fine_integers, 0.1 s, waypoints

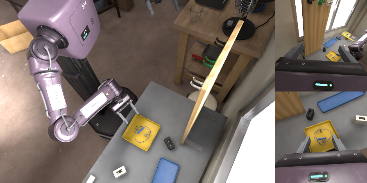R 373 -244 153, 62 -36 -69, -50 -87 0, 66. L 450 174 511, 50 -83 -26, -84 -53 9, 110. Camera 615 -545 1117, -23 42 -88, 95 30 -11
37304,-24381,15267,26247,-7039,11151,6574,45016,17395,51137,18595,-9442,13477,11000

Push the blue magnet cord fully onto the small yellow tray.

done
